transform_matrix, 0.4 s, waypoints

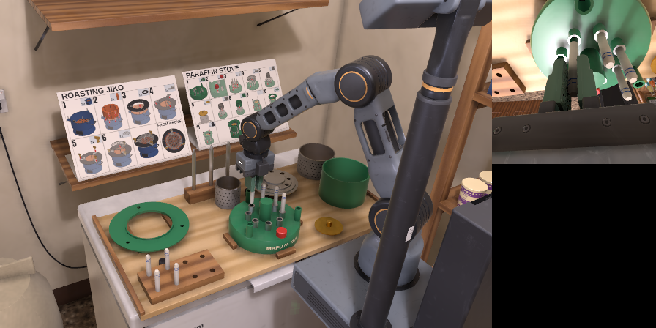R 459 142 166, 1 0 -100, -1 -100 0, 11. Base. Camera -493 789 925, 72 -47 -52, -52 -85 5
matrix: 1.000 -0.010 0.011 0.459 -0.010 -1.000 0.002 0.142 0.011 -0.002 -1.000 0.166; gripper: 0.011
base: 0.000 0.000 0.000

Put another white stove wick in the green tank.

matrix: 1.000 -0.010 0.003 0.459 -0.010 -1.000 0.000 0.141 0.003 0.000 -1.000 0.155; gripper: 0.007
